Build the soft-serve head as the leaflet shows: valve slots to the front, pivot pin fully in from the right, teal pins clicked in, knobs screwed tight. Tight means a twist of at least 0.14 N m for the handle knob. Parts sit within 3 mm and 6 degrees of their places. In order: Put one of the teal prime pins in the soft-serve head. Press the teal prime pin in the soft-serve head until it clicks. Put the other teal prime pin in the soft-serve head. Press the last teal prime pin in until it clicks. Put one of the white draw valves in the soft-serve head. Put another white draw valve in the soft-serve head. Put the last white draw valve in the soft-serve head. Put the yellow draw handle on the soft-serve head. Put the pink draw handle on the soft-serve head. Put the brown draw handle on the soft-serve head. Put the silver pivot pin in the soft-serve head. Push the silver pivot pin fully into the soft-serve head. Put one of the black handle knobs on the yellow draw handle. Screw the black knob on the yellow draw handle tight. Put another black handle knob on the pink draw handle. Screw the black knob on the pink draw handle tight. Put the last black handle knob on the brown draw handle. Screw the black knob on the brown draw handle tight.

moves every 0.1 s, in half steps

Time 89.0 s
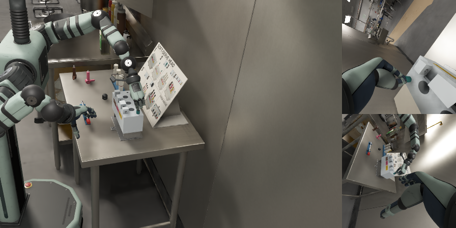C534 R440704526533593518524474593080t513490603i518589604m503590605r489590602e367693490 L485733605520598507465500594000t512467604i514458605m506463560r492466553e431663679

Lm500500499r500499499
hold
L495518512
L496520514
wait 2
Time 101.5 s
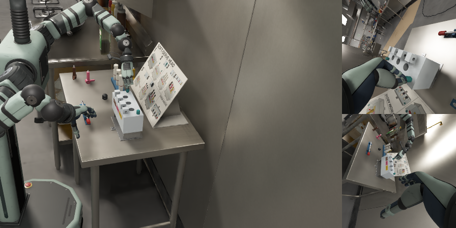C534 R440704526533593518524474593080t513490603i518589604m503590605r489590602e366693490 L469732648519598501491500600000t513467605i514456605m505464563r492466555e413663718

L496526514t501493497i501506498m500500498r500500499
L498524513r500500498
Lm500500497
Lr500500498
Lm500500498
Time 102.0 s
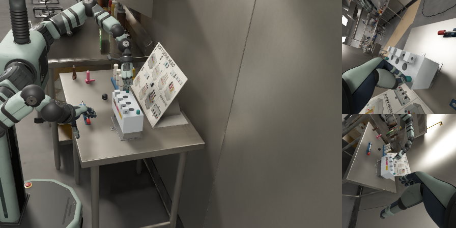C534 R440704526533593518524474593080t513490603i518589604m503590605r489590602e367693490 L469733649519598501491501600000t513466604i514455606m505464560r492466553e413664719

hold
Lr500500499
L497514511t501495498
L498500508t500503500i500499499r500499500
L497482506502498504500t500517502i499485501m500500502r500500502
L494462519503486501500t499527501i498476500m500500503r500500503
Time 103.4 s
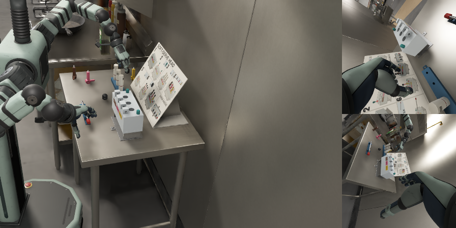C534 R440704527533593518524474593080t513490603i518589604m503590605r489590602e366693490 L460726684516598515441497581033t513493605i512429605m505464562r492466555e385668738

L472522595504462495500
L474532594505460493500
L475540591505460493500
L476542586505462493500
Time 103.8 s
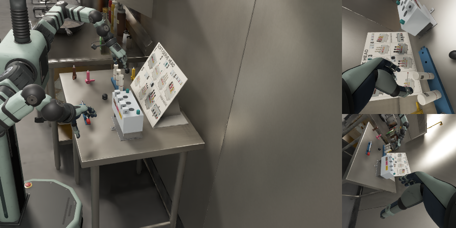C534 R440704527533593518524474593080t513490603i518589604m503590605r489590602e366693490 L454733704515596522420499560034t513493605i512429605m505464562r492466555e371680744

L479538578505466493500
L483528560504474495500
L488520541504482498500
L494510522
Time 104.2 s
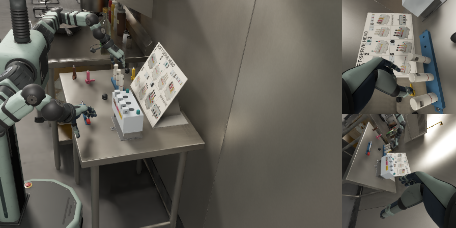C534 R440704527533593518524474593080t513490603i518589604m503590605r489590602e366693490 L450739717513595527410500543034t513493605i512429605m505464562r492466555e363690745

hold
hold
hold
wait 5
L499500498
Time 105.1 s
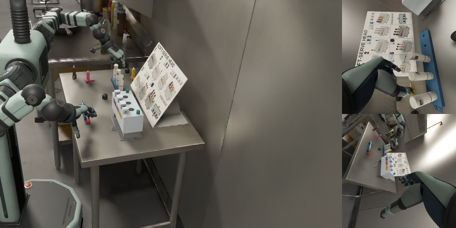C534 R440704527533593518524474593080t513490603i518589604m503590605r489590602e366693490 L450740718513595528410500543034t513493605i512429605m505464562r492466555e363690745

hold
L499498498
hold
hold
L496516497501498497500i500501500
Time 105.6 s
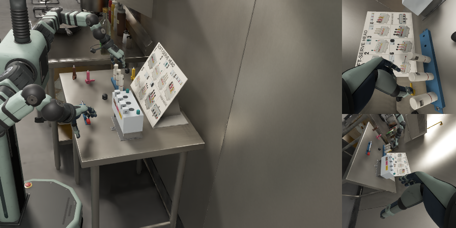C534 R440704527533593518524474593080t513490603i518589604m503590605r489590602e366693490 L450740718513595528410500543034t513493605i512429605m505464562r492466555e363690745

L497534495t500496500i500505500
L497542495
L497536499499500498500i500505500
L497520499t500497500i500505500
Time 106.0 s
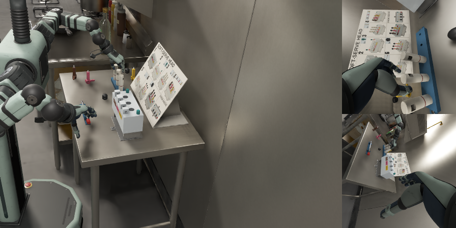C534 R440704527533593518524474593080t513490603i518589604m503590605r489590602e366693490 L450746717514595529409501542029t513490605i512433605m505464562r492466555e362691745

L497506499t500497500i500505500
Lt499496500i500505500
Lt499496500i500506500
Lt500496500i500506500
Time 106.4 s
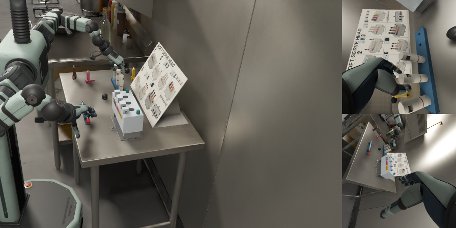C534 R440704527533593518524474593080t513490603i518589604m503590605r489590602e366693490 L450748717514595528409501542022t513486605i513438605m505464562r492466555e362692745

Lt500495500i500506500
Lt500494500i500506500
Lt500494500i500506500
Lt500494500i500506500
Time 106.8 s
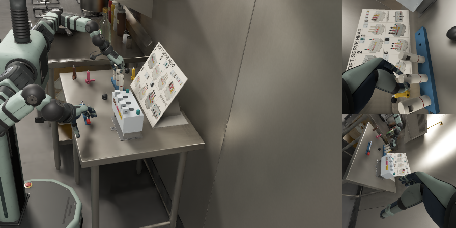C534 R440704527533593518524474593080t513490603i518589604m503590605r489590602e366693490 L450748717514595528409501542013t512480605i512445606m505464562r492466555e362692745

Lt501496499i501504499
Lt501490497i502511496m500500498r500500499
Lt502483495i503516494m500500497r500500497
Lt501481494i503517493
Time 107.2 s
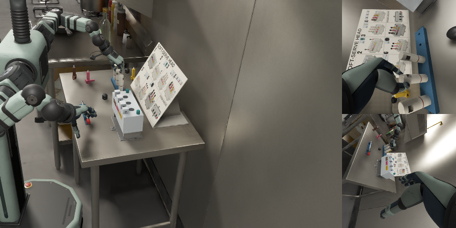C534 R440704527533593518524474593080t513490603i518589604m503590605r489590602e366693490 L450748717514595528409501542011t513479605i513447605m505464560r492466553e362692745

Lm500500497
L498496501i502517494m500500497r500500498
L498480501r500500498
L502464499m500500497r500500498
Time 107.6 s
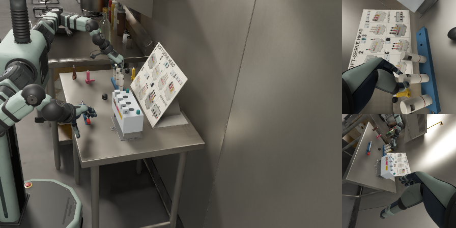C534 R440704527533593518524474593080t513490603i518589604m503590605r489590602e366693490 L450746717514595528409502542010t513478604i513447605m505464557r492466551e362692745

L524454485500506500500
L547448470498514501500i503518493m500500497r500500498
L564448458499518503500
L569450446499520503500e580428479
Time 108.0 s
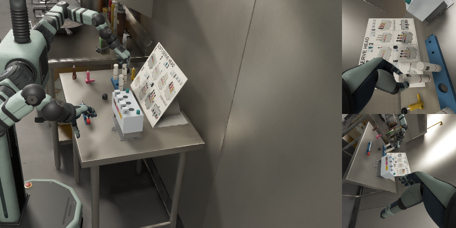C534 R440704527533593517524474593080t513490603i518589604m503590605r489590602e367693490 L461735710516595526414501551010t513478604i513447605m506464554r492466549e372680744

L554448432498522501500i503518494m500499499r500499498
L534444420498524501500
L516438416499522498500
L507440414499522498500
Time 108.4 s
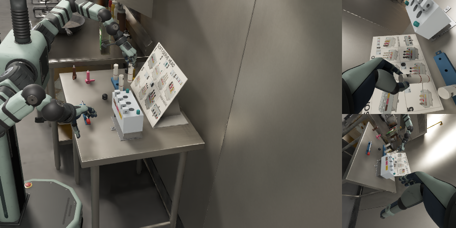C534 R440704527533593518524474593080t513490603i518589604m503590605r489590602e367693490 L469724693520595523423501564011t513478604i513447606m506463553r492465547e385668738

L505442410500522500500
L507442409498522501500
L508442411498522501500
L507442414500522500500e540460457
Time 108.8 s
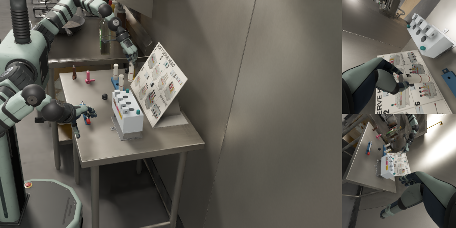C534 R440704527533593518524474593080t513490603i518589604m503590605r489590602e367693490 L471711674523596519435501576011t513478604i513447606m506463553r492465547e393657730

L505442413500520500500
L504446411498522501500
L505458406500522500500
L508476402499522498500
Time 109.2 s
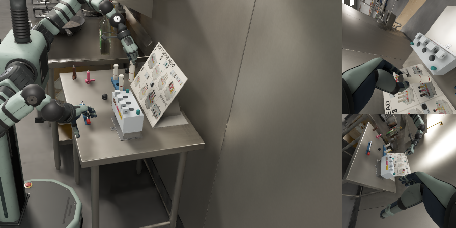C534 R440704527533593518524474593080t513490603i518589604m503590605r489590602e366693490 L473702657525596516446500584011t513478604i513447606m506463553r492465547e402648719

L506496399499522498500
L506510399499522498500
L503518398501522497500e551502435
L504520400501522497500
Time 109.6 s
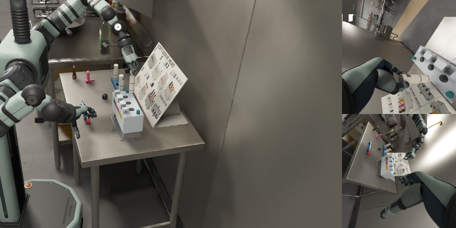C534 R440704527533593518524474593080t513490603i518589604m503590605r489590602e366693490 L475703634528595512460500592011t513478604i513447606m506463553r492465547e412646705

L504518404499520498500
L504516411499518498500
L501512431499516498500
L500506454499510498500
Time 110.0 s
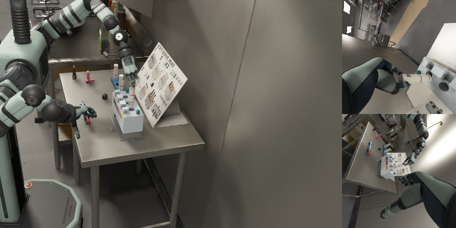C534 R440704526533593518524474593080t513490603i518589604m503590605r489590602e366693490 L477707615530595508473500596011t513478604i513447606m506463553r492465547e419647692

L498502480499506498500
hold
L497498504500500500500
hold
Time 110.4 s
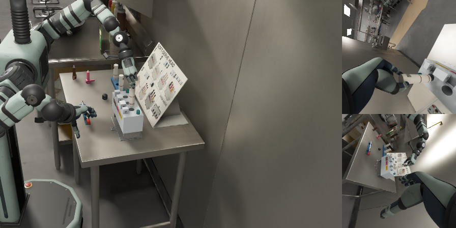C534 R440704527533593518524474593080t513490603i518589604m503590605r489590602e366693490 L477708612530595507476500597011t513478604i513447606m506463553r492465547e420647690

hold
hold
hold
hold
hold
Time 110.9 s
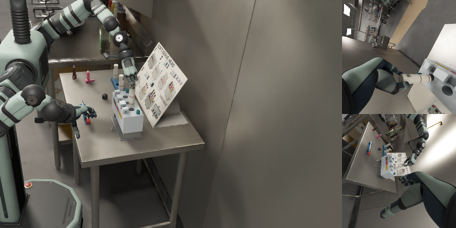C534 R440704527533593518524474593080t513490603i518589604m503590605r489590602e366693490 L477708612531595507476500597011t513478604i513447606m506463553r492465547e420647689

hold
L497498504
hold
hold
L497498504
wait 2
L496512500497500499500
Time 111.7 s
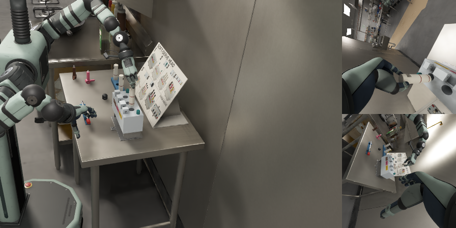C534 R440704527533593518524474593080t513490603i518589604m503590605r489590602e366693490 L477708612531595507476500597011t513478604i513447606m506463553r492465547e420647690

L497524499495500498500t501483496i503519493m500499499r500499500
L498528501
L498528501497502499500e514522504
L498534501e515526503
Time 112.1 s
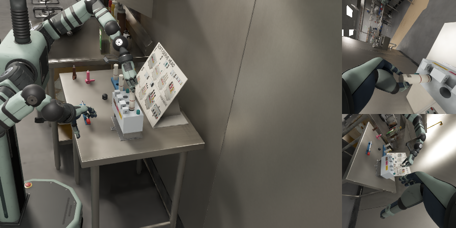C534 R440704527533593518524474593080t513490603i518589604m503590605r489590602e366693490 L477713612531595505476503597011t513479605i513447606m506462553r492464547e422651691

L496544502
L496552502
L496556502
L498556501
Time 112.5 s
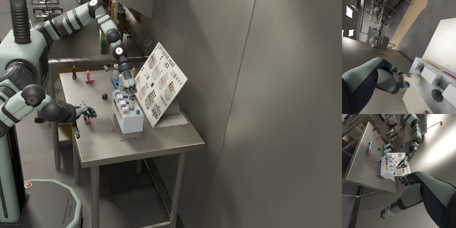C534 R440704527533593518524474593080t513490603i518589604m503590605r489590602e366693490 L477724612531595505476503597012t513479605i513447606m506462552r492464547e425656692

L498550501
L498536501
L496524502
L496510502
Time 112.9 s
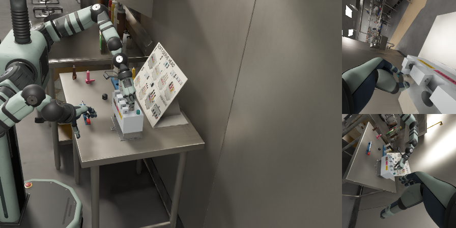C534 R440704527533593518524474593080t513490603i518589604m503590605r489590602e366693490 L477732612531595505476503597012t513479605i513447606m506462552r492464547e427660691

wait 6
Lt501491498i502509497
Lt500499500i500501500
Lt500501500i500499500
hold
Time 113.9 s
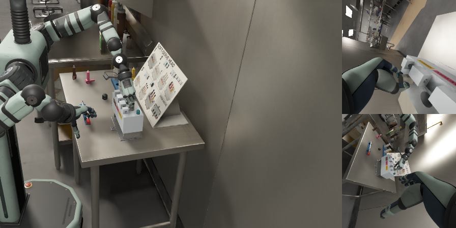C534 R440704527533593518524474593080t513490603i518589604m503590605r489590602e366693490 L477733612531595505476503597013t512480605i513446606m506462552r492464547e428660691

Lt500501500i500500499
Lt500501500i500499500
L498494501t500505500i500495500
L497488504t501507500i500490500m500500502r500501504
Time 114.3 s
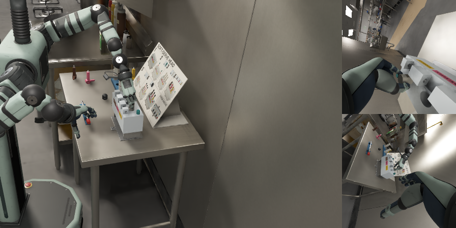C534 R440704527533593518524474593080t513490603i518589604m503590605r489590602e366693490 L477733612531595505476503597015t512481605i513445605m506462552r492464547e428660691

L497468506t501509500i500488500m500502506
L494452517t501509500i500489500m500500506r500501504e486482517
L486448549500502500500i500492500m500500505r500501504
L480458584502504499500m500500505r500501504
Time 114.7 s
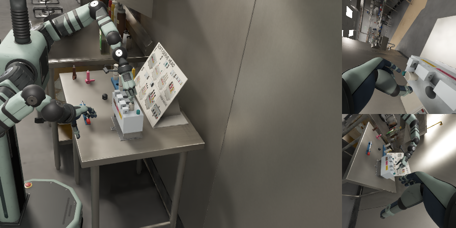C534 R440704526533593518524474593080t513490603i518589604m503590605r489590602e366693490 L476725616531595504477503597032t513492605i512431606m506462558r492465552e424657696

L475470605502504499500
L473482608500504500500r500500502
L473492608501504502500r500500501e446514584
L475498607501506502500
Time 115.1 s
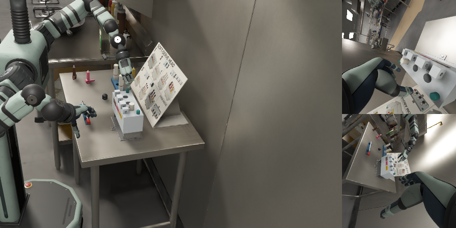C534 R440704527533593518524474593080t513490603i518589604m503590605r489590602e366693490 L470721638532595504480503598034t513493605i512429606m506463562r492466555e412656715

L475502607501506502500
L475506607503504501500
L474518606503504501500
L473528604500506500500
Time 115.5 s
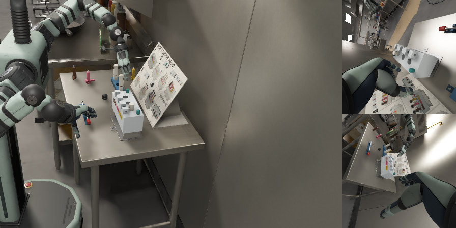C534 R440704527533593518524474593080t513490603i518589604m503590605r489590602e366693490 L466722658532595504483502599034t513493605i512429606m506463562r492466555e398661729

L475536605500504500500
L476538602501504502500
L478538601503504501500e452544533
L477540599503504501500
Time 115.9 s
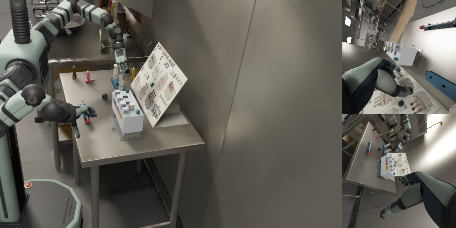C534 R440704527533593518524474593080t513490603i518589604m503590605r489590602e366693490 L460731683532595503487501599034t513493605i512429606m506463562r492466555e386670738

L478540597501504502500
L478534589500504500500
L483526569502504499500
L488518548
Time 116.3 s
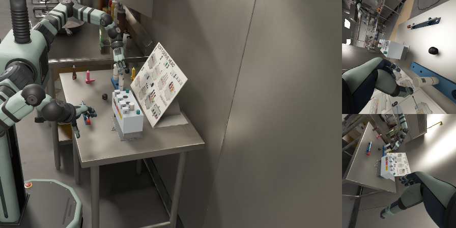C534 R440704527533593518524474593080t513490603i518589604m503590605r489590602e366693490 L456738701532595502490501600034t513493605i512429606m506463562r492466555e378677742

L493510524
hold
hold
hold
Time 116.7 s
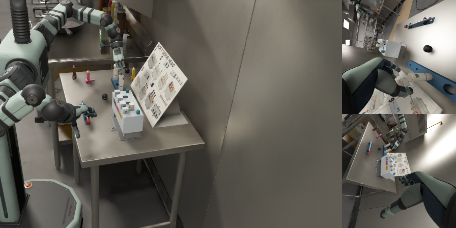C534 R440704527533593518524474593080t513490603i518589604m503590605r489590602e366693490 L455740704532595503491500600034t513493605i512429606m506463562r492466555e377678742

hold
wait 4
L499498498
hold
hold
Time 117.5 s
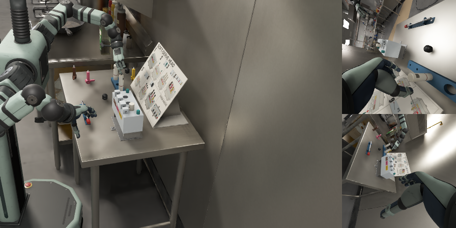C534 R440704527533593518524474593080t513490603i518589604m503590605r489590602e366693490 L455740704532595503491500600034t513493605i512429606m506463562r492466555e377677742

L497500499
hold
L497502499t500501500i500501500
L499516498t500497500i500504500
L501532497
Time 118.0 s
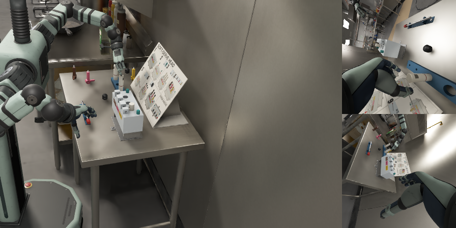C534 R440704527533593518524474593080t513490603i518589604m503590605r489590602e366693490 L455741703532595503491500600034t513493605i512430606m506463562r492466555e377678742

L499538498i500504500
L497536499500502500500t500497500i500505500
L497520499i500505500
L498506501t499497500i500505500
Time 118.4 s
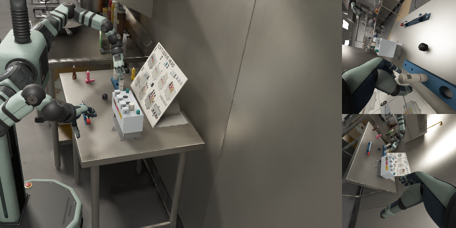C534 R440704527533593518524474593080t513490603i518589604m503590605r489590602e366693490 L455748703531595502491500600027t513490605i512436606m506463562r492466555e379679742

Lt499497500i500506500
Lt500496500i500506500
Lt500495500i500506500
Lt500495500i500506500
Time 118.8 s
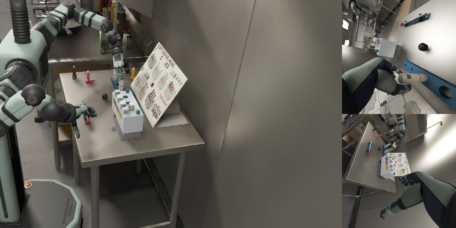C534 R440704527533593518524474593080t513490603i518589604m503590605r489590602e366693490 L455748703532595502491500600019t513485605i513443606m506463562r492466555e379679742

Lt500495500i500506500
Lt500494500i501507500
Lt500494500i501507500
Lt500495499i501505499
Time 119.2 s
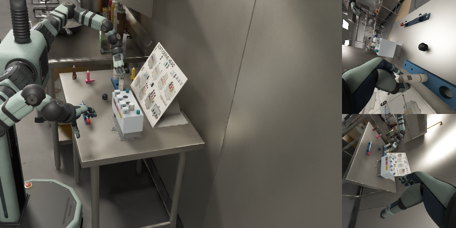C534 R440704527533593518524474593080t513490603i518589604m503590605r489590602e366693490 L455748703532595502491500600013t513481605i513447607m506463562r492466555e379679742

Lt501489497i502511496m500500499r500500499
Lt502483495i503516493m500500497r500500497
Lt502481495i503518493
Lt501480495i502518493m500500497
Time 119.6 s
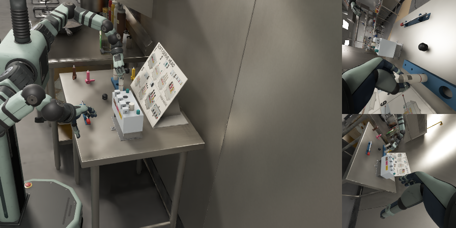C534 R440704527533593518524474593080t513490603i518589604m503590605r489590602e366693490 L455748703531595502491500600012t513480605i514448606m506463559r492466553e379679742

L497496499m500500497r500500498
L497482499r500500498
L501464497m500500497r500500498
L510448481500494500500
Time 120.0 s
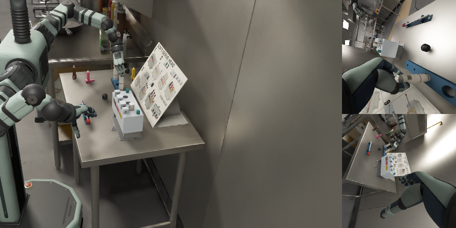C534 R440704527533593517524474593080t513490603i518589604m503590605r489590602e366693490 L456744703531595503491500600011t513480605i513448606m506463556r492466551e378678742

L521440459500490500500m500500498r500500498
L532436441500486500500m500500498
L539434433500482500500
L540434428500482500500m500500498r500499498
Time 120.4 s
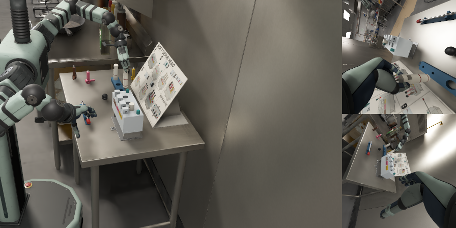C534 R440704527533593517524474593080t513490603i518589604m503590605r489590602e366693490 L463730690530595506479500598011t513480605i513448606m506463554r492466549e384671739

L540436428498482501500
L540436428498482501500e550460463
L540436428500482500500
L540438428500482500500m500499499r500499499
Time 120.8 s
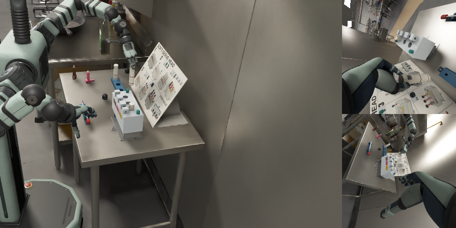C534 R440704527533593517524474593080t513490603i518589604m503590605r489590602e367693490 L473717675529595510467500594011t513480605i513448606m506463553r492465547e394662731

L539440426500482500500
L534452417499480498500
L528466409499480498500
L523482405499482498500
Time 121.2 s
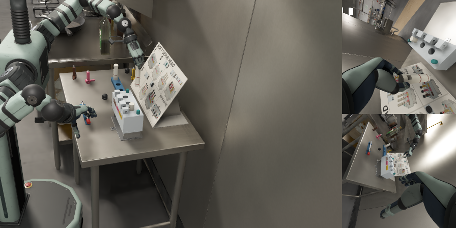C534 R440704527533593518524474593080t513490603i518589604m503590605r489590602e367693490 L480708659527595513455500589012t513480605i513448606m506462552r492464546e405652719

L519494401499482498500e554480425
L507500400500480500500e549482423
L490500403500480500500e537480422
L464498415501482497500e521476434
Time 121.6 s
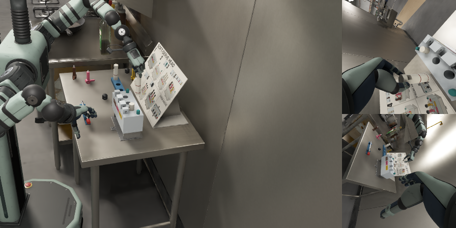C534 R440705526533593518524474593080t513490603i518589604m503590605r489590602e366693490 L481708635524595518442500581012t513480605i513448606m506462552r492464546e415647702

L447498429501484497500
L449496453499488498500
L463498470499492498500
L482500487
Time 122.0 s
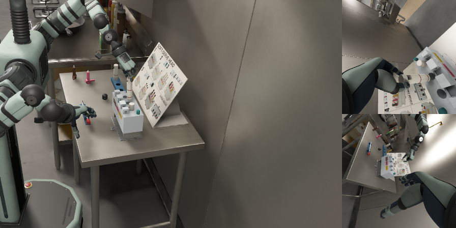C534 R440704526533593518524474593080t513490603i518589604m503590605r489590602e366693490 L473708625524595520436501576012t513480605i513448606m506462552r492464546e415642694

L494500497500498500500
hold
hold
hold
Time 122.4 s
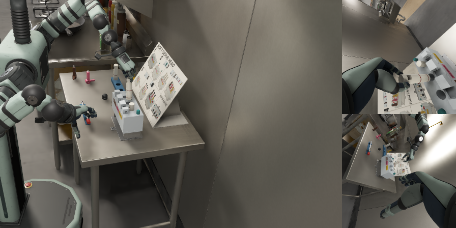C534 R440704527533593518524474593080t513490603i518589604m503590605r489590602e366693490 L472708625524595520435501576012t513480605i513448606m506462552r492464546e415642693

hold
L497498504
hold
hold
